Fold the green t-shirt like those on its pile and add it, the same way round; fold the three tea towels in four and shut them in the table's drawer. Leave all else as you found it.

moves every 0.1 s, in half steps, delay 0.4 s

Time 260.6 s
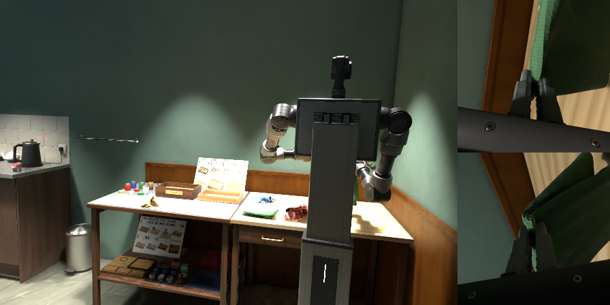C506 R702581746516557580482582445007e690587640 L670581756555554563482582446008e562553728

B428502472
R500498500 B428502474
B428502473
B429502474
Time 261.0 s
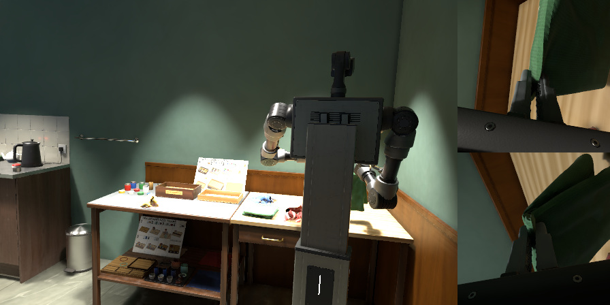C506 R702581713522557579478582447007e682587610 L670581726560554559478582447008e561553707

B432502474
B435502476
B439501478
B445501480
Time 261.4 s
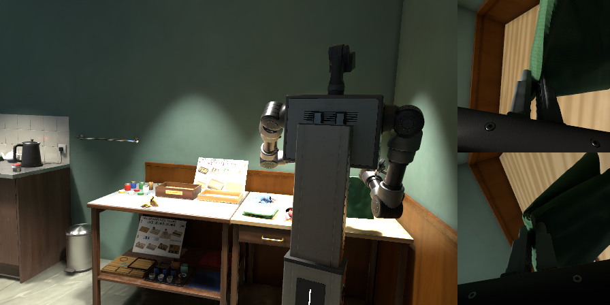C506 R698581678528557577474582449007e670587576 L668581693564554554474582449008e558553683

B450501481
B457501483
R501502504 L501502504 B463501486
B472501490
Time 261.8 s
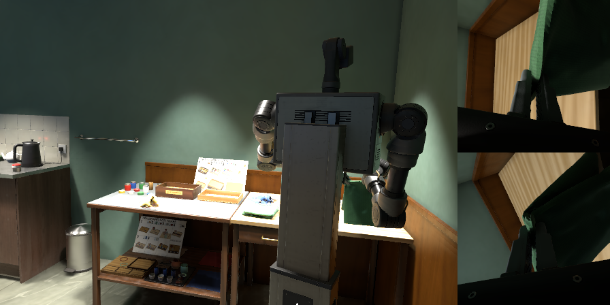C506 R693581647533557575471582451007e657587547 L664581664568554550470582451008e553553662

B480500493
B489500497
B496500499
B500500504
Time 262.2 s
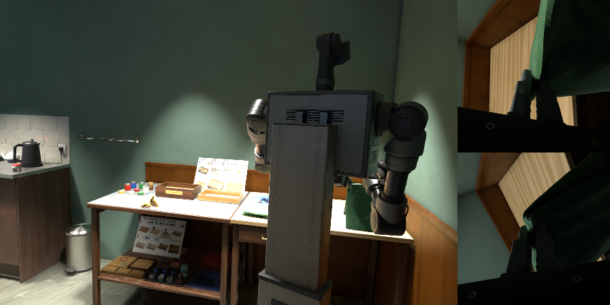C506 R688581626537557573468582452007e647587528 L660581645571554546468582453008e549553648

B501500511
B501500520
R496498499 L496498499 B502500529
B502500536
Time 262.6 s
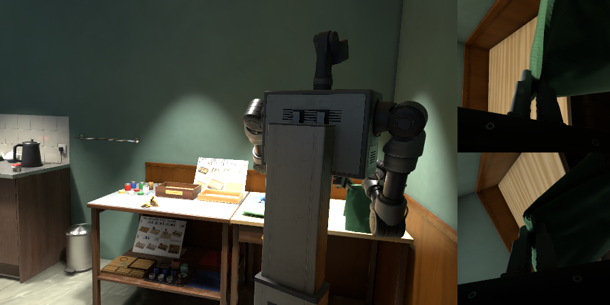C506 R687581623538557573468582452007e644587522 L659581642571554546468582453008e547553643

B502500544
R499500502 B503500550
B503500556
L498498501 B503500563
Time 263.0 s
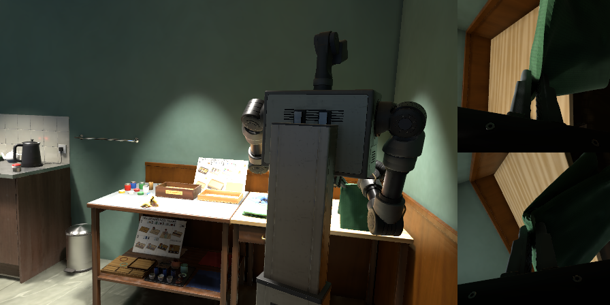C506 R680581631533557575471582450007e644587527 L650581648567554550471582451008e540553642

B503501568
L496498499 B504501572
R498500501 B504501576
B504501580
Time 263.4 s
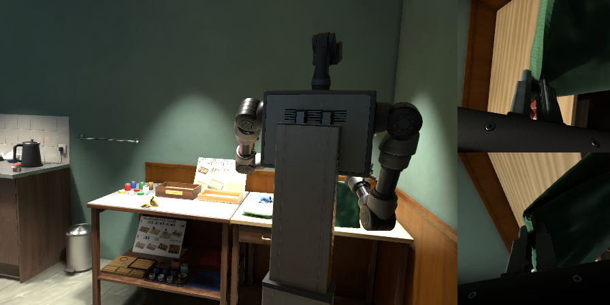C506 R662581647521557579479582447007e643587538 L630581659559554560479582447008e523553637

B504501582
R498498499 B504501583
B504501584
B504501586
